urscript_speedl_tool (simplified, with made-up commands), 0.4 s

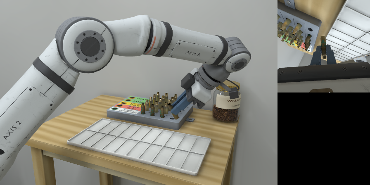R 110 268 724, -55 76 34, -10 35 -93, 12. Camera 355, 0 29 96, 100 0 0

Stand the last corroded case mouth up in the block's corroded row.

speedl(in_tool([0.031, -0.070, 0.030, 0.17, -0.31, 0.63]), a=5)
rq_move(233)
